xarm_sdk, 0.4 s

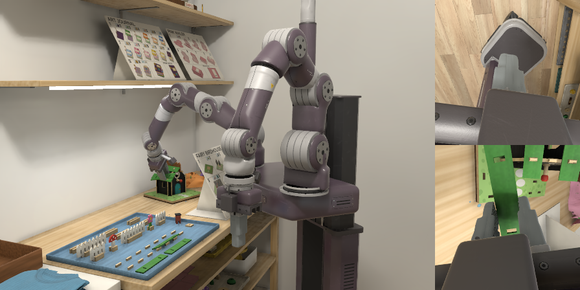R 221 -719 142, -38 -51 -77, -55 -54 63, 27. L 300 299 194, 0 0 -100, 48 -88 0, 0. Base. Camera 685 1183 550, -35 -93 -14, -93 36 -1
right.set_servo_cartesian([220.8, -719.4, 142.0, 140.5, -4.6, -41.9])
right.set_gripper_position(243)
left.set_servo_cartesian([299.7, 298.7, 193.5, 179.8, 0.0, 28.9])
left.set_gripper_position(0)
base.move(0.0, 0.0, 0.0)

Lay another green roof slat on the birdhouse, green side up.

right.set_servo_cartesian([202.0, -814.6, 150.6, 134.2, -12.9, -48.5])
right.set_gripper_position(0)
left.set_servo_cartesian([299.7, 298.5, 193.5, 179.9, 0.0, 28.9])
